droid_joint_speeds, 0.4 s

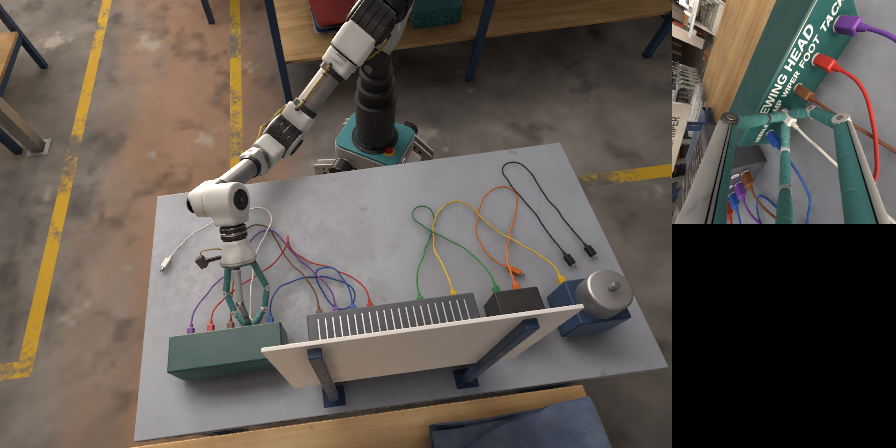R joints -21 44 99 72 -129 71 -28, 144 -990 60, 45 -64 -63, -37 51 -78, 7, tips 0 -3 196, 10 9 198, -11 9 198. Torso joints 221. Base. Camera 506 -1121 1039, -27 40 -87, 88 47 -6

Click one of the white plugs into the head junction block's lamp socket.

[0.03, -0.01, 0.02, 0.02, -0.02, 0.03, -0.02, 0.85, 0.000, -0.011, 0.004, 0.006, 0.006, 0.005, -0.003, 0.006, 0.003, 0.000, 0.000, 0.000, 0.000]
